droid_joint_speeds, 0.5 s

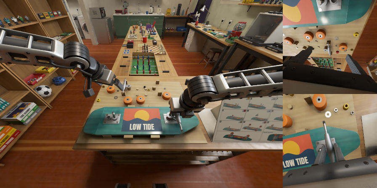R joints 101 49 -115 132 -111 73 86, 369 -170 92, 26 -2 -97, 0 -100 2, 27. L joints 121 44 -126 117 -101 52 -121, 479 151 170, 45 -14 -88, 31 95 0, 110. Torso joints 453. Base. Head 0 45. Camera 121 0 469, 71 0 -71, 0 -100 0

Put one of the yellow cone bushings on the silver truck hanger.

[0.16, 0.02, 0.07, 0.02, 0.21, 0.07, -0.07, 0.68, 0.00, 0.00, 0.00, 0.00, 0.00, 0.00, 0.00, 0.00, 0.000, 0.000, 0.000, 0.000, 0.00, 0.00]
